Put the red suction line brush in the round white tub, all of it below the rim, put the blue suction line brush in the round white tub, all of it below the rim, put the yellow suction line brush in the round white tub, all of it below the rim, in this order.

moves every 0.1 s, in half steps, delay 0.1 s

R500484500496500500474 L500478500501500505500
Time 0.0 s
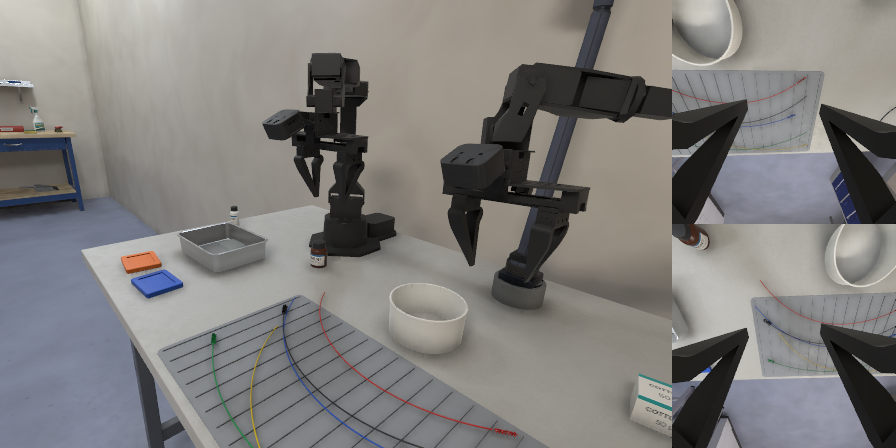C518 R499540401500600502567501426066 L552547347502600500566498425066

R500486500495508501500 L506478494
R499486502495522501500 L515476486
R500490504495548501500 L533472466
R497496510496576502500 L553462440
R496508514495602504500 L572458415501498510500
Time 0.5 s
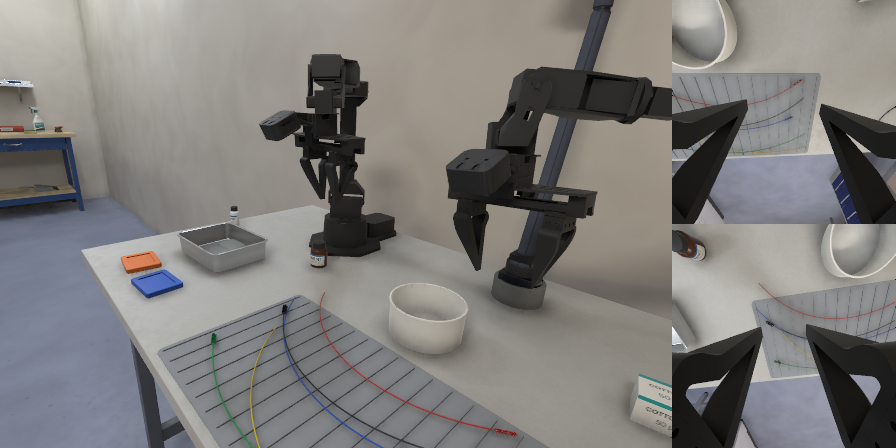C518 R499541402500600502554502416040 L555548346504600499566497425066

R494520518494620506500 L589458399501498510500
R493538519493632505500 L598460390501498510500
R494554518493636505500 L606462388
R493566517493638505500 L609464387
R491574516493640505500 L612468389500498507500
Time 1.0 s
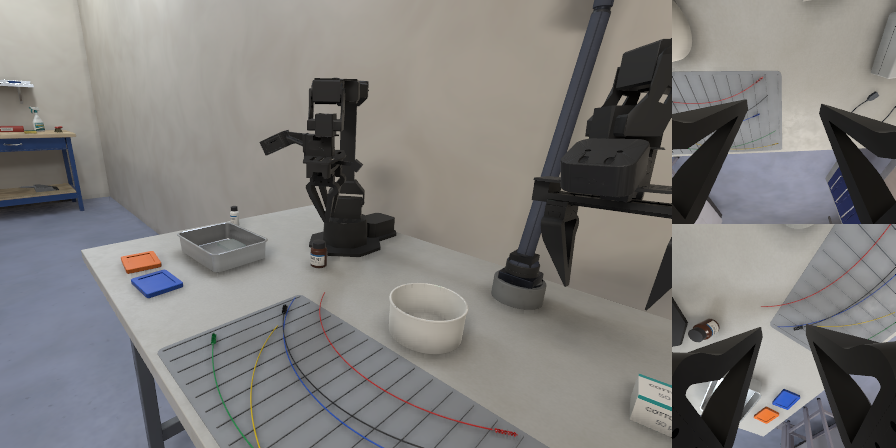C518 R498552405499600503460502408040 L574544324501600500566499425066

R492588514493640505500 L609470395500498507500
R492606514494638503500 L600474403
R493616512494626503500 L583478421500498507500
R492622509497606501500 L562480441
R493602508497578501500 L542482464
